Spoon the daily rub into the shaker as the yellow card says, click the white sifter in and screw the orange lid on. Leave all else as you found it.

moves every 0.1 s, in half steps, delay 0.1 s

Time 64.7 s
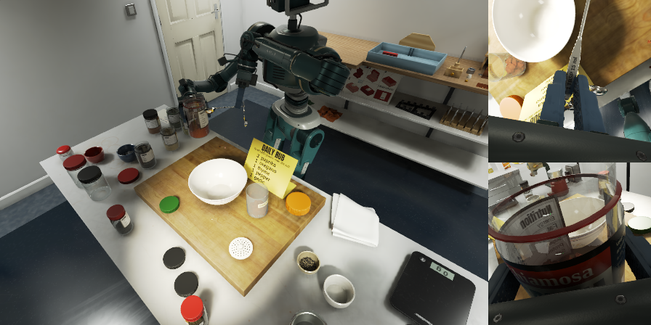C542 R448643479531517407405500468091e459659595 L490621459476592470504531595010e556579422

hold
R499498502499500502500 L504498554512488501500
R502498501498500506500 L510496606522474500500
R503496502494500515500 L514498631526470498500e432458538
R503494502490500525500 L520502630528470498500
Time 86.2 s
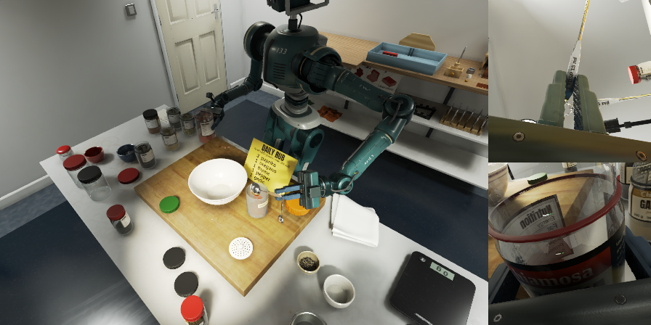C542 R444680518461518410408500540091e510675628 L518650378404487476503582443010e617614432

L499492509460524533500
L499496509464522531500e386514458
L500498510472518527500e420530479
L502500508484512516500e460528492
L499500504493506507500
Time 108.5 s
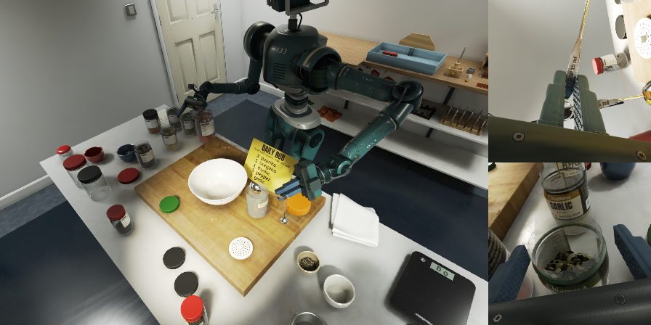C542 R419678538455534417412500547089e506678621 L519649377412521457534591476010e623604436

R503462514500494500500e482490519 L500502507525488481500
R503462514500492500500 L502502501523486484500e506540509
R501464516500492500500 L503500499520486485500
R499462516500492500500 L501500503521486483500
R488450528501478498500 L495484514531478483500
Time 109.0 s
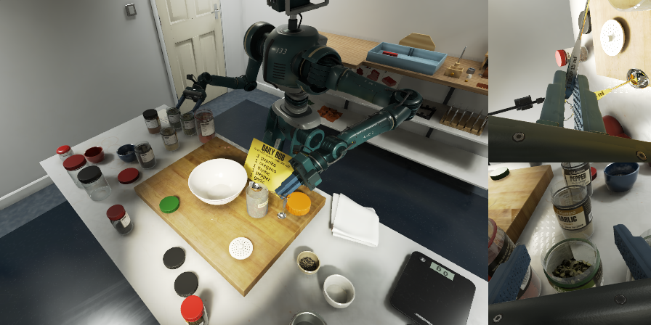C542 R420668542460534415409500542089e502675626 L520649378424545454550586502010e626612440

R477434545500460500500 L487466530543466483500
R455448554500450500500 L475452553542460488500
R437474553498446499500 L465446573541458494500
R431502544498448499500 L462448580538458497500
R436524533499456502500 L463454586536462498500
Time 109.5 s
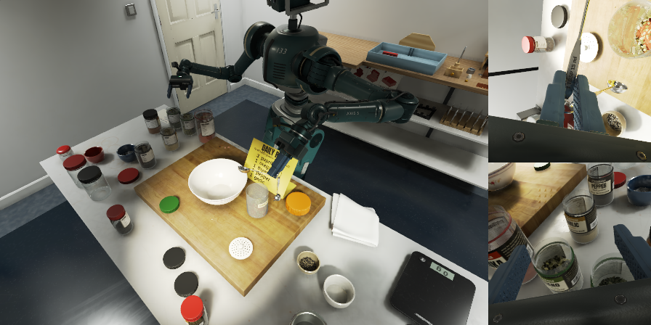C542 R409657554497535406400500504089e480663632 L515638390445569453550572548010e619611433

R448532523500466500500 L463458593534462497500
R467526513500478500500 L464460602536462498500
R481518506500488500500 L466460610536462498500
L470462618536462498500
L473466620536464498500e404442478
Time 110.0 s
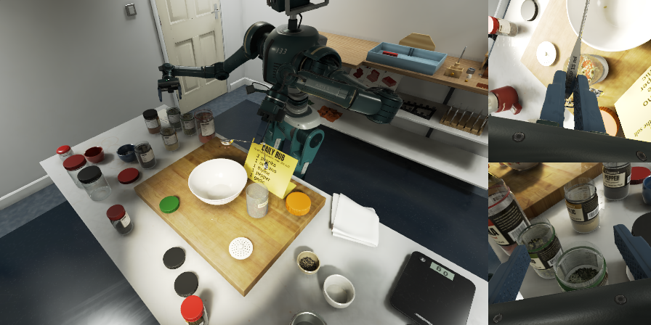C542 R399663559519534408402500480089e462654622 L506627416463583459527552581010e598602421

L477470622534464497500
L483474624533464498500
L486484629533464498500
L490498627536464498500
L494516625537464496500e427466511
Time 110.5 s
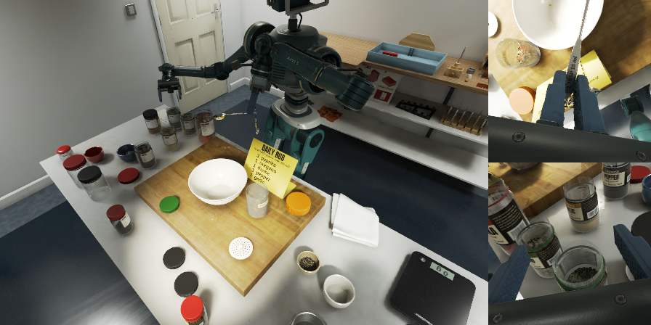C542 R399663559519534408402500480089e462654622 L501620449475593474496526596010e573588417

L498532613536466498500e442478511
L499542589530470499500e459494506
L500542560526476498500
L500530532516486499500
L498514513507494500500
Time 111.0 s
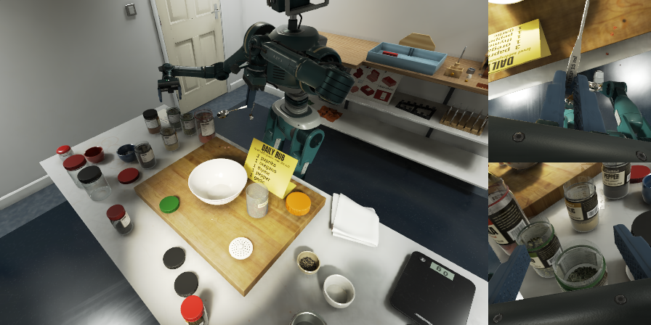C542 R399663559519534408402500480089e462654622 L500628471482598492470502595010e559584420

L499506504504498501500
hold
hold
hold
R501518496
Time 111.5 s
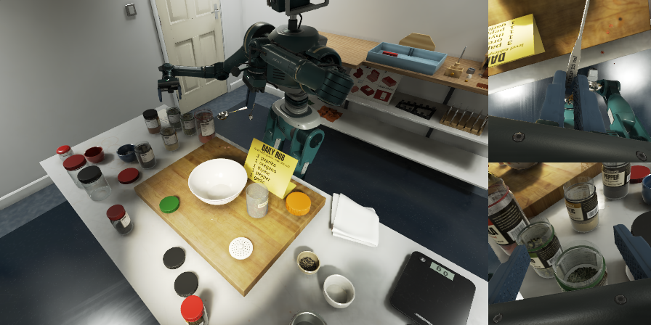C542 R399663559519534408402500480089e462654622 L500629472482598494468500595010e559585419

R502536489
R504562481
R504576473
R505576472
R504562476
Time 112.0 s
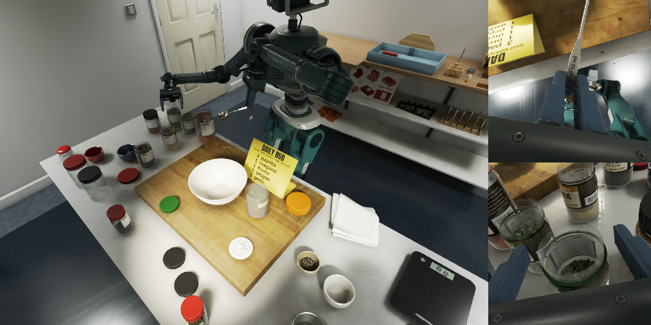C542 R400677554519534408402500480089e463657619 L500629472482598494468500595010e559585419

R503542485
R503522492
R501508496
hold
R500500500
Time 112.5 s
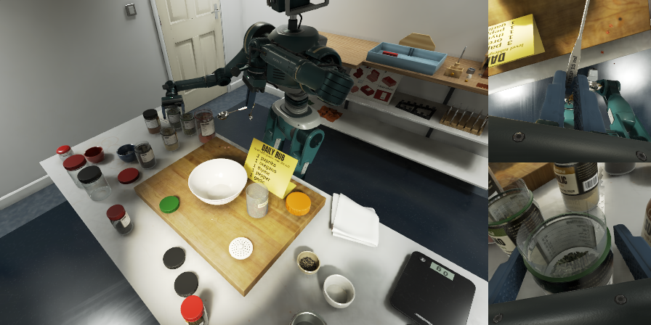C542 R401685551519534408402500480089e464659615 L500629472482598494468500595010e559585419

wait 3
R500500500500500500460
R500500500500500500460
R500500500500500500460
R500500500500500500460
R500500500500500500490
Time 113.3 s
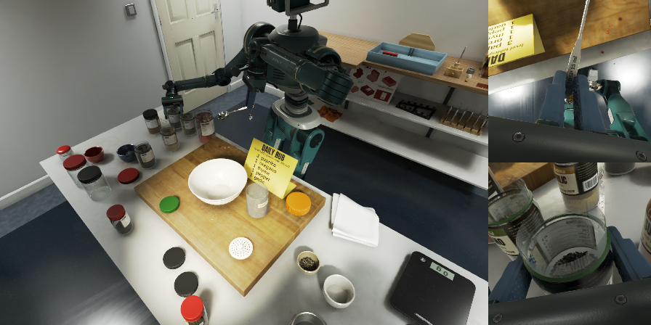C542 R401685551519534408402500480071e464659615 L500629472482598494468500595010e559585419

R500500500500500500490
R500500500500500500490
hold
hold
hold
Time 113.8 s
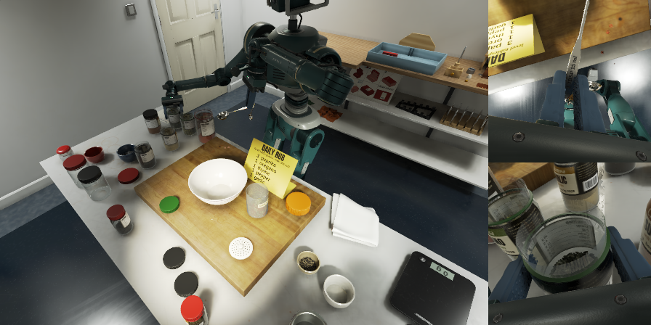C542 R401685551519534408402500480071e464659615 L500629472482598494468500595010e559585419

hold
hold
R500498500
R500486500
R498470499
R497444493
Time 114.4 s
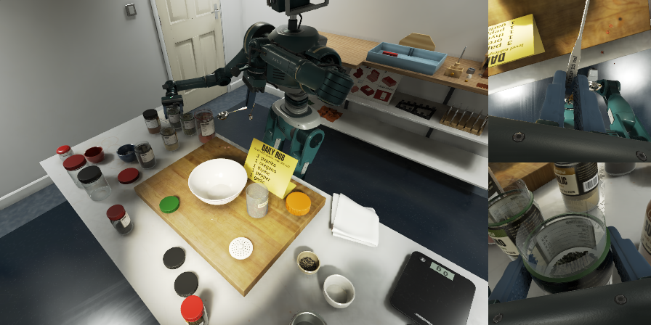C542 R401684551519534408402500480071e464659615 L500629472482598494468500595010e559585419

R497420486
R498400474
R499392463500498500500
R499392448499498504500
R503398436496498509500
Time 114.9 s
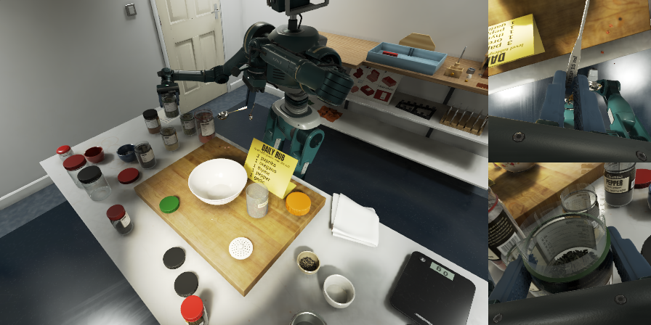C542 R400662546519535408402500480071e461656616 L500629472482598494468500595010e559585419

R511408425493498517500
R519418416492498526500
R526430409490498532500
R532442403491496535500
R539454398489496536500
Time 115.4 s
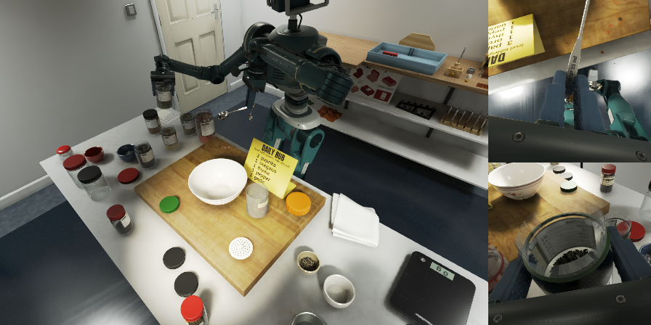C542 R403639525514533407404481478071e456653607 L500629472482598494468500595010e559584419

R544466394489496536500
R549476393491496535500
R554484394491496535500
R560494395491496535500
R563502398489496536500
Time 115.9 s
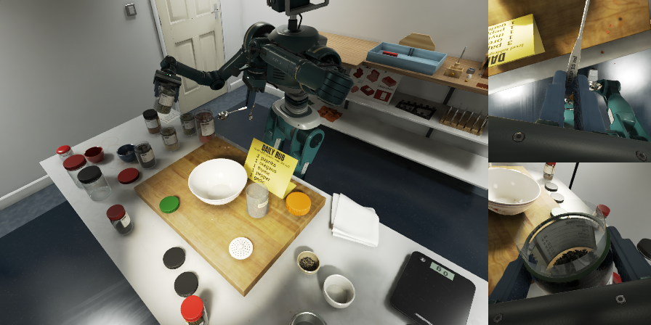C542 R416630497508528404417448478071e456655593 L500629472482598494468500595010e559584419

R568510401489496534500
R573518405489496534500
R578524411492498533500
R582530416492498533500
R585530422493498527500
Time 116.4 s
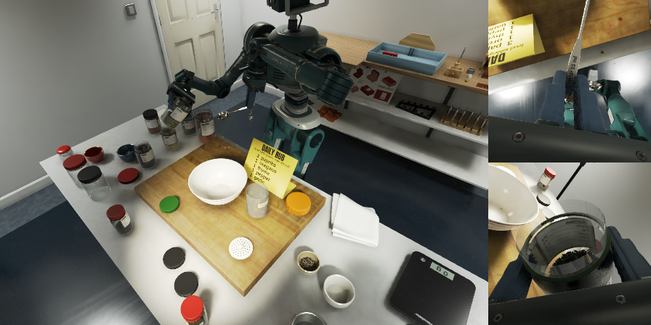C542 R434633470503521402439423481071e464661579 L500629472482598494468500595010e559584419

R587532434495498518500
R579528452496498512500
R566526468
R546518483
R526512494
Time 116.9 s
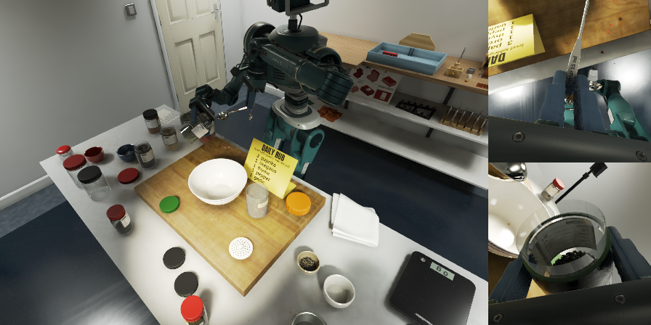C542 R455641454501517401453413484071e475668571 L500629472482598494468500595010e559584419

R512506501
R504502501
R500500500
hold
hold
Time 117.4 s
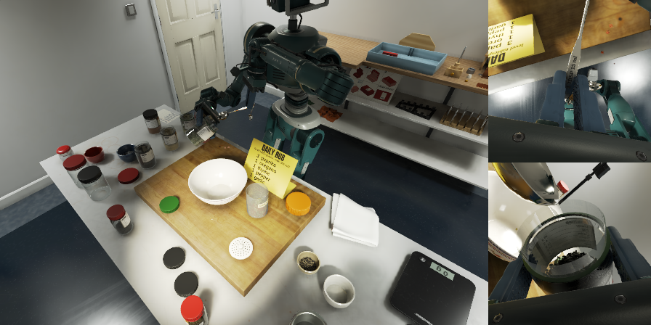C542 R459642454502517402453413484071e478669571 L500629472482598494468500595010e559585419

hold
hold
hold
hold
hold
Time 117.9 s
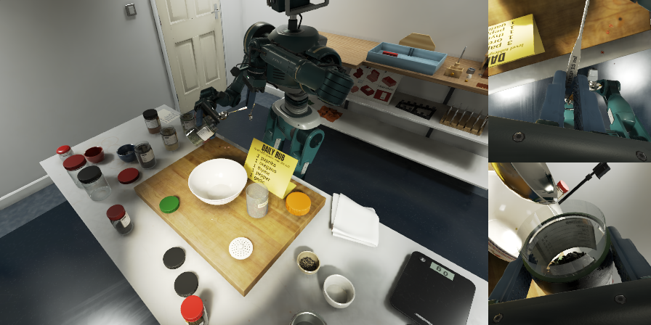C542 R459642454502517402453413484071e478669571 L500629472482598494468500595010e559585419

hold
hold
hold
R502498501498500506500 L496498499502500494500
R503494502495500514500 L492496497505500486500
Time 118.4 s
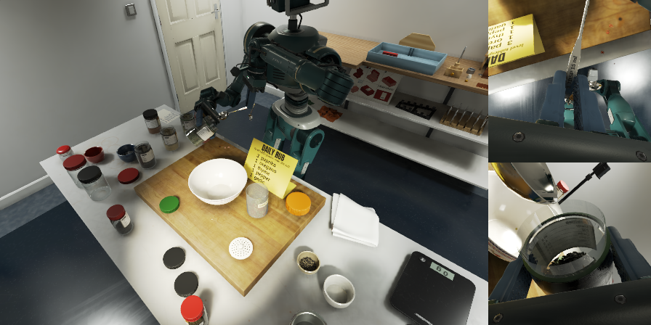C542 R459642454502517402453413484071e478669571 L500629472482598494468500595010e559585419

R504490501492500522500 L486496495507500476500
R506486502491500528500 L482494495509500470500
R506486502490500529500 L474492492511500466500
R503488502490500525500 L466492489511500466500
R502494501494500515500 L459492486510500468500
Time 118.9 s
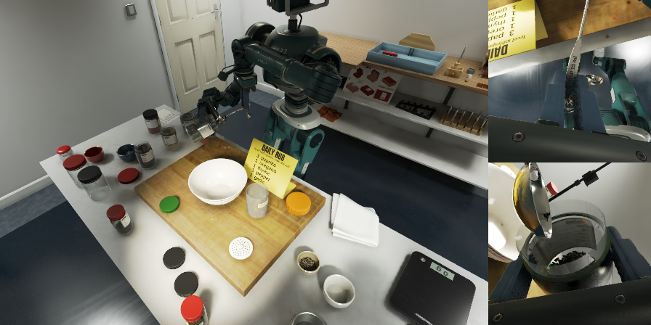C542 R460639454499511401471405490071e477670573 L496628471504600501468500595010e550584422

R500496500497500508500 L453494484509500472500e443496524
L453498484508500478500e450486526
L454500485506500485500e457482527
L460504487501500491500e465490522
R502500501 L465508488e475500515
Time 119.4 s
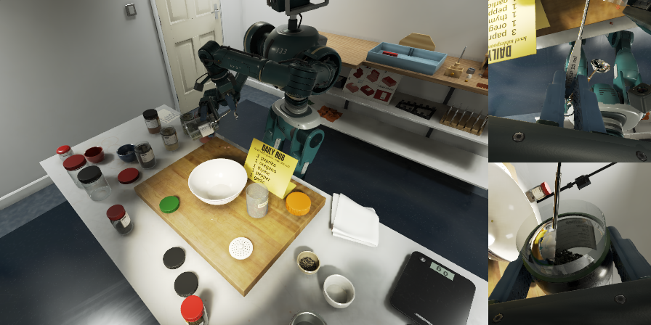C542 R461638454498507400478403493071e477669574 L484627467528595510468500595010e535582428

L469512488498500503500
L472512491498500506500
R500500500501500498500 L480514494498500511500
R502502501503500495500 L489518495495500514500
R502502501504500491500 L500522500494500520500
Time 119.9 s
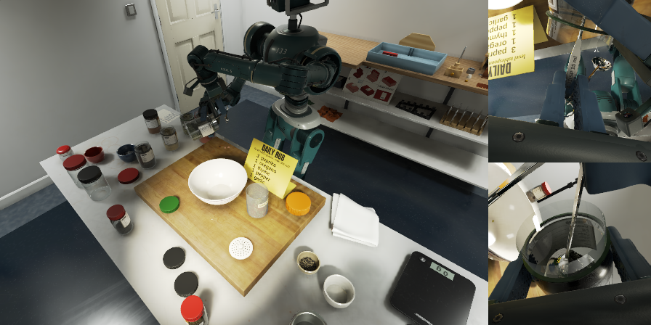C542 R461639454498508400478403493071e477670574 L476630464526596509468500595010e531583430

R503502499504500488500 L508522503494500523500
R503504499505500486500 L514516505495500518500
R503506502504500483500 L515510506496500512500
R503508502505500482500 L517502507
R503508502505500482500 L522496508
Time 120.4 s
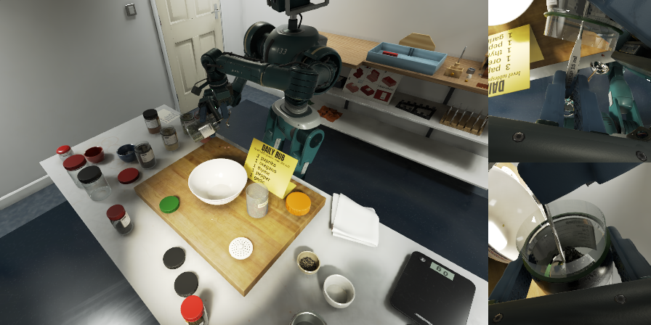C542 R461640454499512401467406489071e478670572 L478635465510599503468500595010e538584426

R503506499506500485500 L530488509
R502506501505500486500 L540484513498498503500e530486492
R502504501504500491500 L551480518496500509500e541484490
R502502501502500494500 L558480521496500517500e556488485
L560486519492500526500
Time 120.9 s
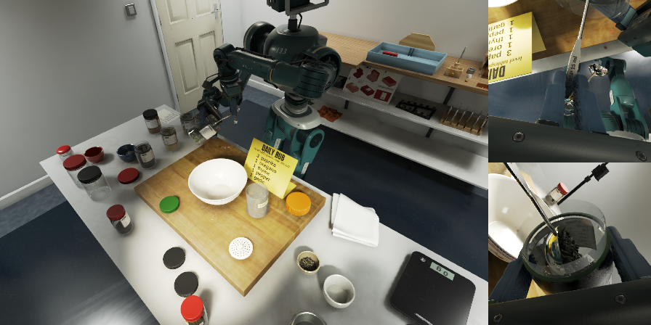C542 R462642455501517401454413485071e480670571 L488632468506600502468500595010e545582424

R500500500501500498500 L556492517490500532500
L541496514492500526500e548510487
L525498510495500518500
L509500504496500509500
hold
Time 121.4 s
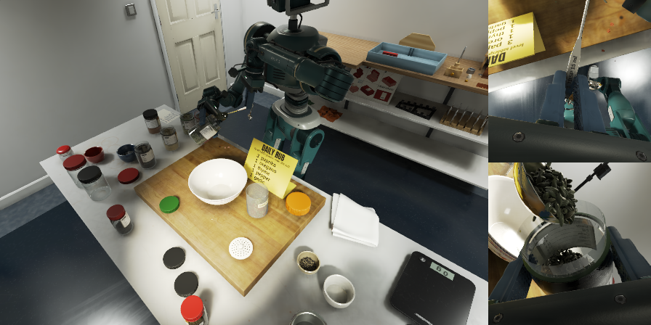C542 R462642455502517402452413484071e480670571 L500629472483598495468500595010e559582420

L500500500
hold
hold
hold
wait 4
R492500497502500494500 L500486493500504500500
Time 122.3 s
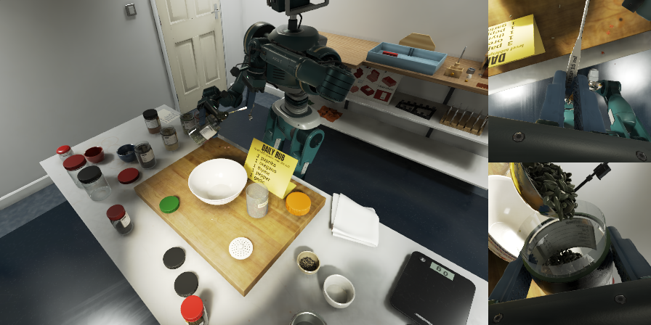C542 R462642455502517402452413484071e480670571 L500629472482598494468500595010e560582420

R485498494505500486500 L501472481500510500500
R467494495508500478500e477480487 L500462461501516503500
R452488499509500472500e466472486 L500460440501522503500
R434474515509502470500 L500468422499524502500
R425462536509502470500 L501484411499524502500
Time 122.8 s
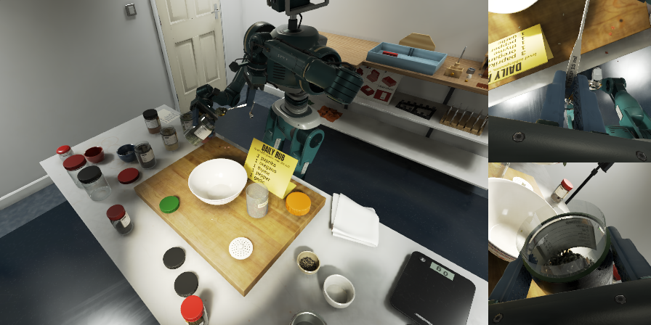C542 R455640454505522402440423480071e475667568 L500622464480598497479499598010e567584419

R417460557508502474500 L503502405499526502500
R416462573507504476500 L506514402499526502500
R417470586506504477500 L510522405498524503500
R422476592506504477500 L513526407498524503500
R426482597505504475500 L515530408499526502500
